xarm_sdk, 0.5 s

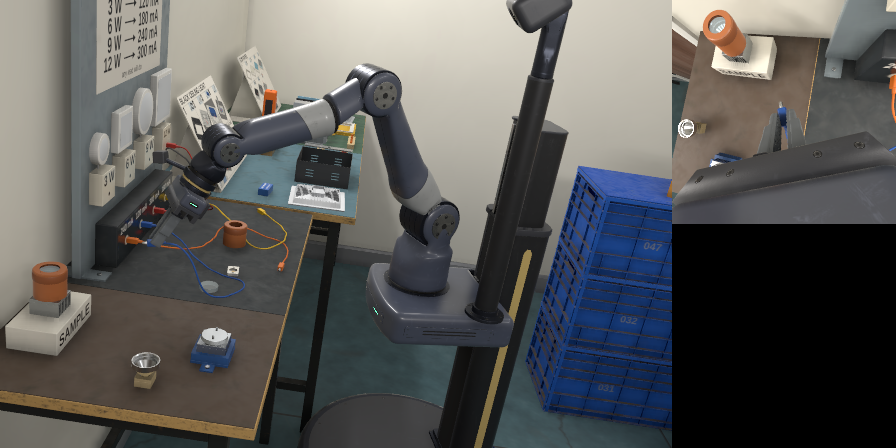R 673 199 147, 51 10 -86, 21 -98 1, 11. Base. Camera 595 1465 704, -19 -91 -36, -98 16 13
arm.set_servo_cartesian([673.2, 198.9, 147.5, 179.6, -31.2, 12.1])
arm.set_gripper_position(84)
base.move(0.0, 0.0, 0.0)

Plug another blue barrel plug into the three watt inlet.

arm.set_servo_cartesian([701.2, 92.8, 184.3, 179.6, -30.9, -6.8])
arm.set_gripper_position(0)
base.move(0.2, 0.0, 0.0)
